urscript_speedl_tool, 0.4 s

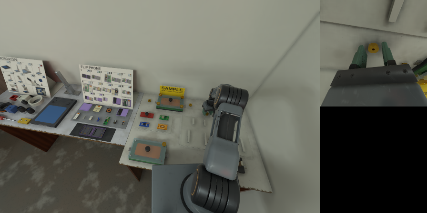R 356 757 567, -1 100 -1, -99 -1 -16, 40. Base. Camera 1583, 0 77 64, 100 0 0

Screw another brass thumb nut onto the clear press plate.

speedl(in_tool([0.002, 0.000, 0.024, 0.00, 0.00, 0.00]), a=5)
rq_move(211)
set_base([0.000, 0.000, 0.000])
